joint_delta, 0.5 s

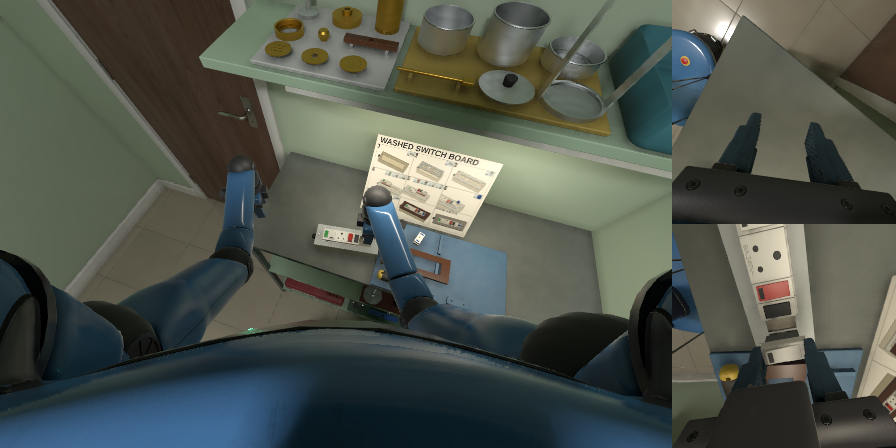R joints -16 10 88 0 -98 -66, 484 -104 943, 0 -1 -100, 99 -15 0, 44. L joints 8 26 65 0 -91 -90, 585 288 942, 0 0 -100, 99 15 0, 50. Torso joints 845. Base. Camera 95 2 1752, 47 1 -88, 2 -100 0

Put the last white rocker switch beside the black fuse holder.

R485509482502511515486 B500500500
